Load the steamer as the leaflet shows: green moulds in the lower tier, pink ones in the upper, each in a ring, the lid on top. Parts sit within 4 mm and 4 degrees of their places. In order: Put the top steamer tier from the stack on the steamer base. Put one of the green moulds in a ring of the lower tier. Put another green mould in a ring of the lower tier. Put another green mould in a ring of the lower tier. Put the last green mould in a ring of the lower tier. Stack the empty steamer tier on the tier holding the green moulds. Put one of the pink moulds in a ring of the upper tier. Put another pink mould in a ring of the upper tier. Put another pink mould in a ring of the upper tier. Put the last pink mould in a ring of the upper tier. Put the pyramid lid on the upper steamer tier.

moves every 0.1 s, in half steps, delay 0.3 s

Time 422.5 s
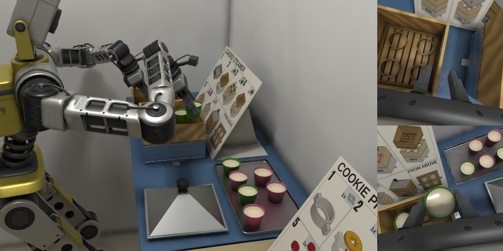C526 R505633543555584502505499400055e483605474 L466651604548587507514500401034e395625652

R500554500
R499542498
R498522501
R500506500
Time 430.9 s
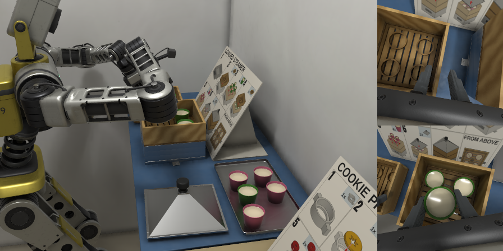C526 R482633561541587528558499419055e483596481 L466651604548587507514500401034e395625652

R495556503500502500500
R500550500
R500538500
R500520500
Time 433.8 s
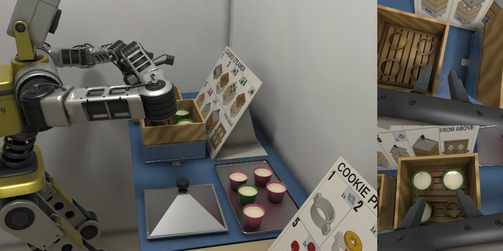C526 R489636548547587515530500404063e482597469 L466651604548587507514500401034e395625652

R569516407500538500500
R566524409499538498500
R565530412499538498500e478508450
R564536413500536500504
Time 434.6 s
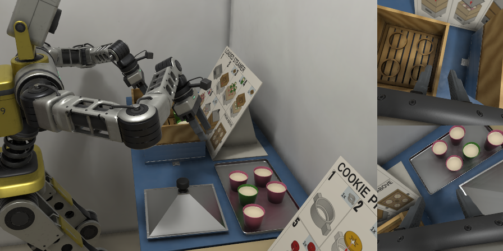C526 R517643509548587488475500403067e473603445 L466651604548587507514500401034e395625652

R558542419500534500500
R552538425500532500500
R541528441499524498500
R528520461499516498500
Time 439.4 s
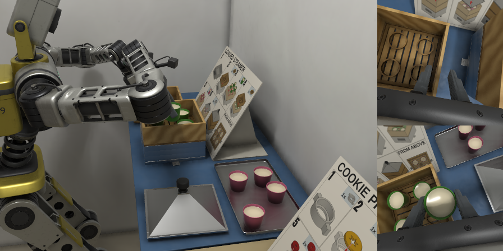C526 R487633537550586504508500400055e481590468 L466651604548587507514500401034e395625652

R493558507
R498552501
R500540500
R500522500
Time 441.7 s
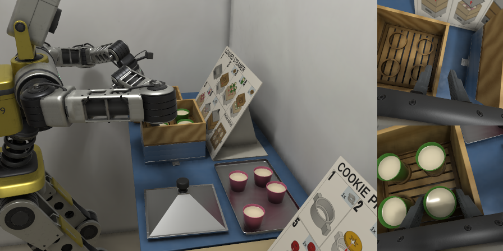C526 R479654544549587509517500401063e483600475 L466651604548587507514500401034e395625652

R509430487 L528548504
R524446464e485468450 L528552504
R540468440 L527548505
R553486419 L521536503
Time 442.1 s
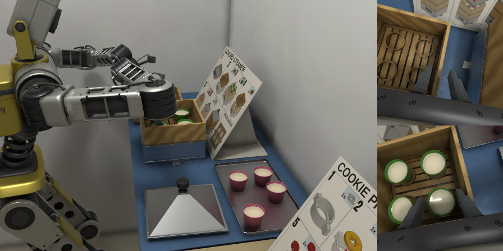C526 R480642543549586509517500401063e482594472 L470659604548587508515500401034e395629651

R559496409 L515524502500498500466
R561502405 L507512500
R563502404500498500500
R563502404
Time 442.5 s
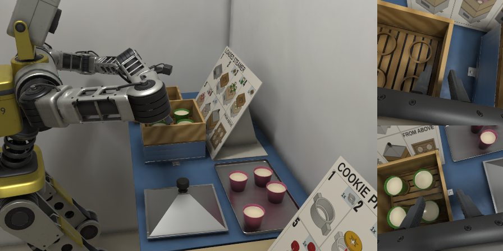C526 R489638530549587509517500402063e476594452 L475667605548587508515501401034e396632649

R563502404
R563508404499500498500
R561514405
R562522407499498498500
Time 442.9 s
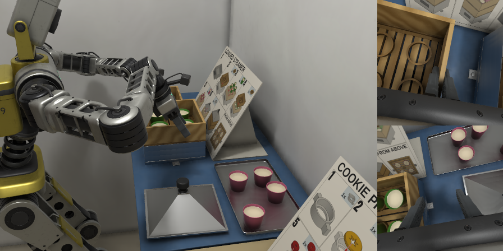C526 R502638510549587510518501402063e463599431 L475668605548587508516500401008e396632649

R560528408499498498504
R559536409
R557540410500500500504
R558544412
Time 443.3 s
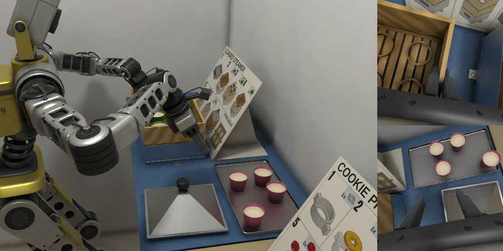C526 R515642489550586510519500402064e450603421 L475668605548587508516500401008e396632649

R556544413
R554544417499498498500
R550540422
R540530440
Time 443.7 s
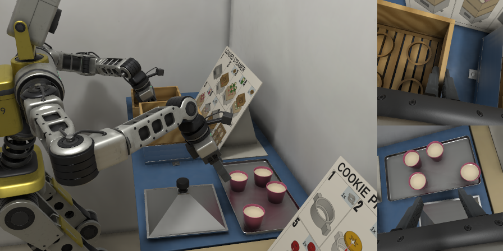C526 R527651470549586510519500402071e445605418 L475668605548587508516500401008e396632649

R527520460
R512510481
hold
hold
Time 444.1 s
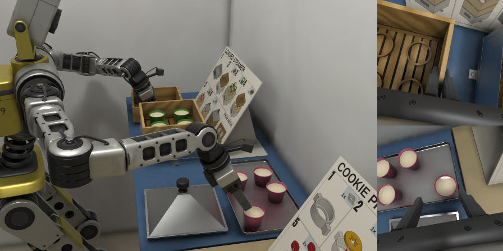C526 R537658455550586510520500402071e445605418 L475668605548587508516500401008e396632649

hold
hold
L500484500
L500468500
L500454500502502499500
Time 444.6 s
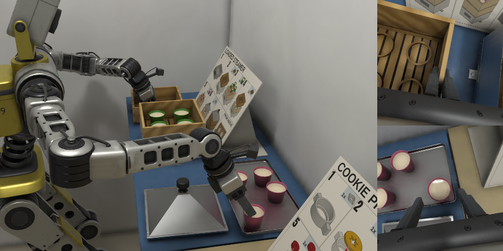C526 R538659454550586510520500402071e445605418 L475668605548587508516500401008e396632649

L499448494502506499500
L496438486502510499500
L496426474502516499500
L492412465504524500500
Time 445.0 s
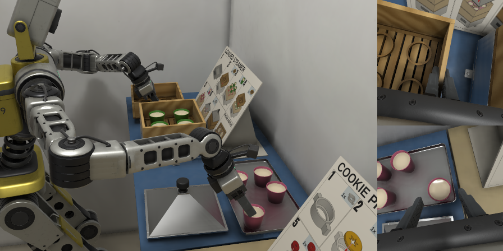C526 R538659454550586510520500402071e445605418 L475660605549587506515499401008e398629650

L491402456503528501500
L489408448502534499500
L487422445502538499500
L485442446502538499500
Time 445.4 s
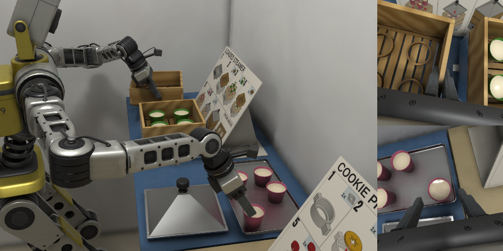C526 R538659454550586510520500402071e445605418 L473642598549587499499499400008e403622649

L488458446502538499500
L488472446502538499500
L486480447502538499500
L485488450502538499500
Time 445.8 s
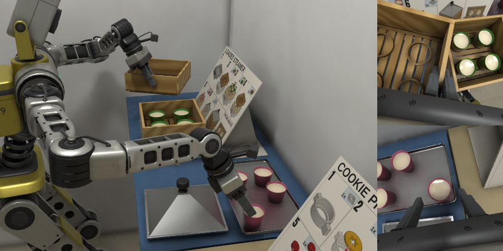C526 R538659454550586510520500402071e445605418 L470629584546587483467499405008e409617646

L486494452502538499500
L489498453502538499500
L490498454503538498500
L489498455503538498500
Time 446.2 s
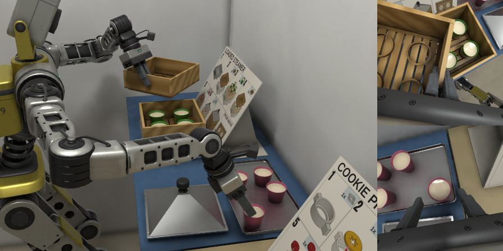C526 R538659454550586510520500402071e445605418 L467627575541587472445499417008e414616643

L490498457503538498500
L491498459502538499500
L491498459501538497500
L492498460501538497500
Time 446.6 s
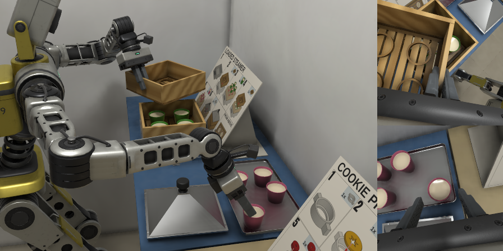C526 R538659454550586510520500402071e445605418 L465627565531587462423500436008e418617639

L494498461502538496500
L497496464503536498500
L496496467502534499500
L497500473501528497500
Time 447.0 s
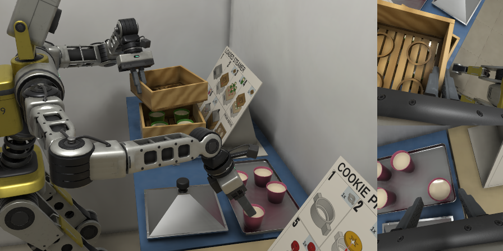C526 R538659454550586510520500402071e445605418 L463627556519587455408500461008e423617634

L499506479500520496500
R500500500 L500514488501510497500
L500522496499504498500
L500516500
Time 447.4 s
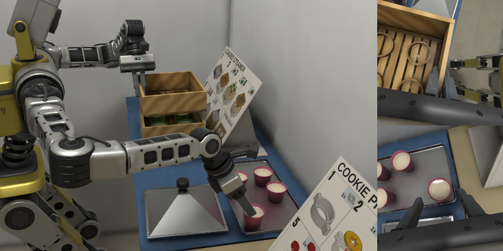C526 R538659454550586510520500402071e445605418 L463627550510587452402501481008e427618629

hold
hold
hold
L501508502
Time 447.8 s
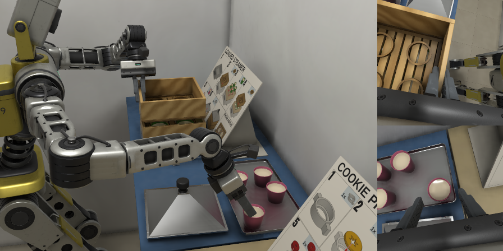C526 R538659454550586510520500402071e445605418 L463631550508587451401500483008e426620629

L503518501
L503522501
L500516500
L498510501
L500504500500500500526
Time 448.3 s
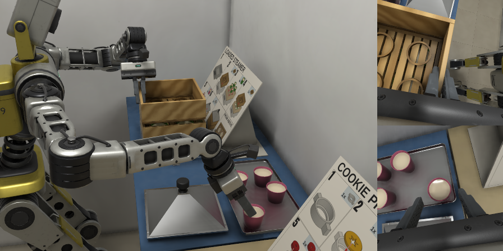C526 R538659454550586510520500402071e445605418 L463633550509587451401500483008e425622630

hold
hold
hold
hold
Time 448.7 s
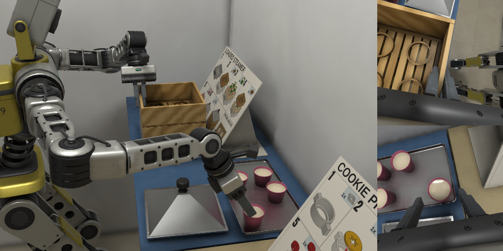C526 R538659454550586510520500402071e445605418 L463635550508587451401500483033e425622630

hold
R511514503 L500482500
R520528506502498499500 L498462501
R526540507 L499446506
R526544507 L500440514500496500500
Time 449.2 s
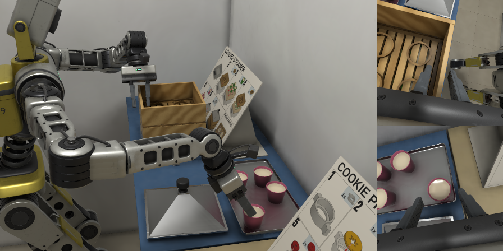C526 R539660454550586510520500402071e446605418 L463634550509587451401500483034e425622630

R522538505 L497454537500488500500
R515528505500500500482 L492476562500480500500
R508512502 L488490586500474500500
R503504501 L486498598500472500500
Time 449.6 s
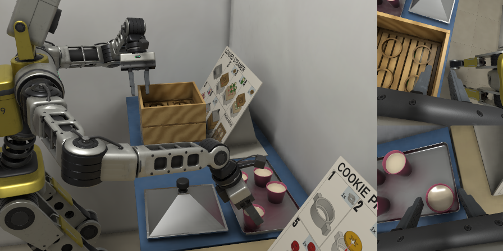C526 R544669455550586511521501402071e451607421 L463623553511587452402500479034e426615631

L487502603500470500500
L488504602501468502500
R500504500498500501497 L489502603501468502500
L488502605500468500500
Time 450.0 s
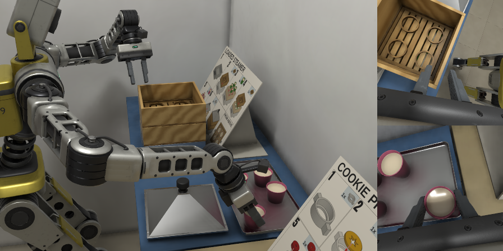C526 R545670456551586511521501402055e452607422 L460622576522587455410501457034e412616644

L487502603500470500500
L487502603500470500500
L489502599501470502500
L490502589501472502500
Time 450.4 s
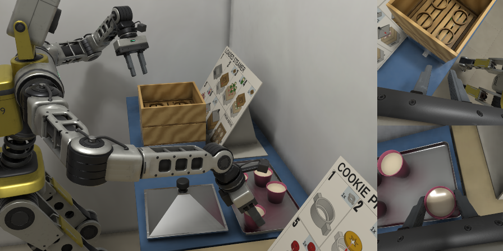C526 R545670456550586511521500402055e452608422 L457622596530587461421500439034e395617654

L491502569500480500500
L494502546502486499500
L498500523
L501500506
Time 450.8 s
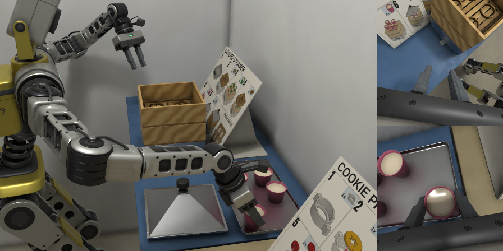C526 R545670456550586511521500402055e452607422 L455623614537587467434500425034e381616659

hold
hold
hold
hold
R500486500
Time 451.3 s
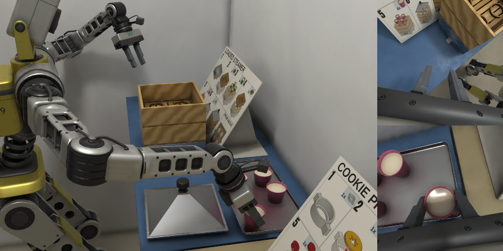C526 R545670456550586511521500402055e452607422 L455623617538587469436501423034e379615659

R500464500
R500438504
R495424510
R487422532500496500500
R477426554500492500500
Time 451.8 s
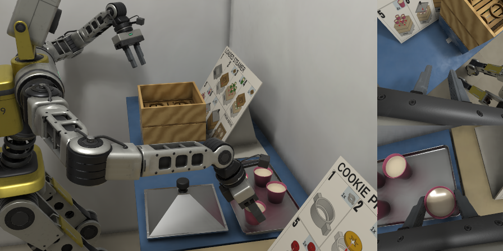C526 R545663456550586511521500402055e452607422 L455623617538587469436501423034e379615659

R470430573500488500500
R465434583500486500500
R464436586500486500500
R464436586500486500500
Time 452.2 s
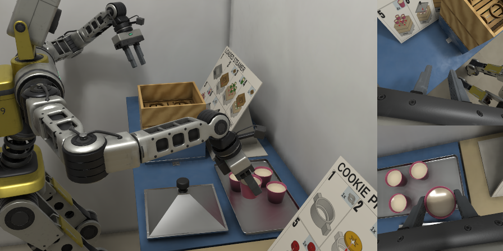C526 R541647466550586513526500403055e452604422 L455623617538587469436501423034e379615659

R464436586500488500500e527480524
R463436587501488502500
R464438589501486502500
R464444589500486500500
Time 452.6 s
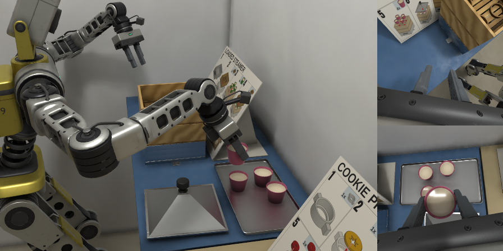C526 R533633484548586518535500406055e456602425 L455623617538587469436501423034e379615659

R461450593500484500500
R459458597500484500500
R457468600502484499500e536474550
R456478603502484499500
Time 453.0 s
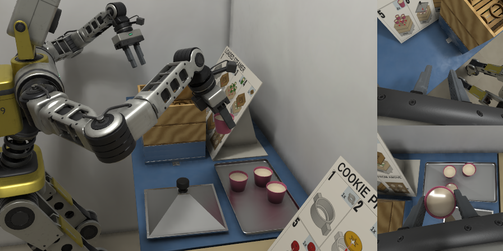C526 R525621504546586523545500411055e464598433 L455623617538587469436501423034e379615659

R456488603500484500500
R454496604501484502500
R454500604501484502500
R454500604500484500500
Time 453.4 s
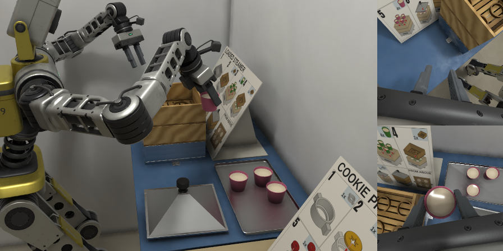C526 R516616525543586528555500417055e472593445 L455623617538587469436501423034e379615659

R455500606500484500500e526480578
R454500604502484499500
R457500600502484499500
R460504594500486500500
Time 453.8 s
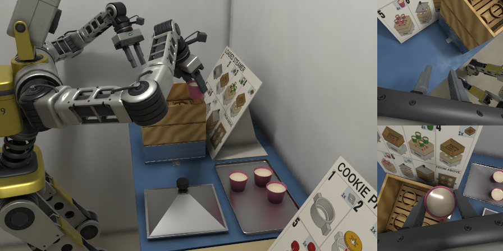C526 R506616548539586533565500424055e479589461 L455623617538587469436501423034e379615659

R467518575500488500500
R476534553500492500500
R490550525
R495558508503498501500
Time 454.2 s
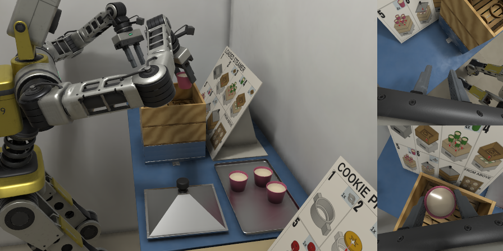C526 R497619569535586537573500431055e482588477 L455623617538587469436501423034e379615659

R500552500
R500540500
R500522500
hold
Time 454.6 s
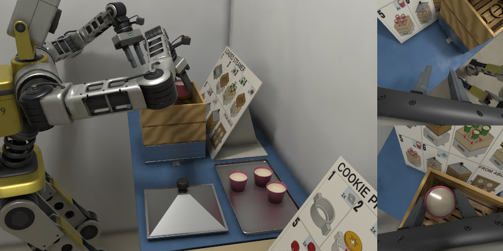C526 R496629571534586538573501432055e483593479 L455623617538587469436501423034e379615659

hold
hold
hold
R499510498
R496520498
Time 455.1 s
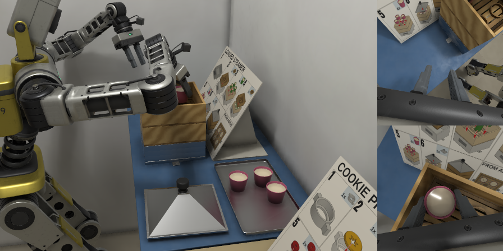C526 R496632571534586538573501432055e483595479 L455623617538587469436501423034e379615659

R496526498
R499522498
R500512500
R500504500500500500508
hold
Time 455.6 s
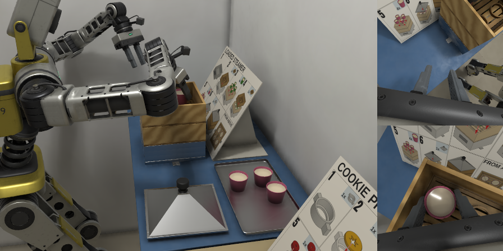C526 R496636571534586538573501432055e483597478 L455623617538587469436501423034e379615659

hold
hold
hold
hold
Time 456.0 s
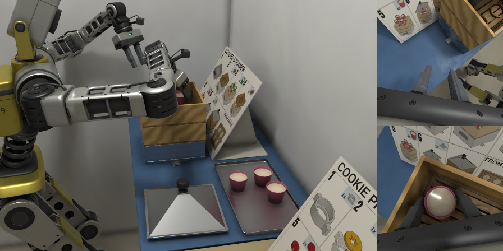C526 R496637570534586538573501432063e483597478 L455623617538587469436501423034e379615659

R500480500e498484501
R500460500e497472502
R502440499
R505430492
R516434469500504500500
R527448445500506500500
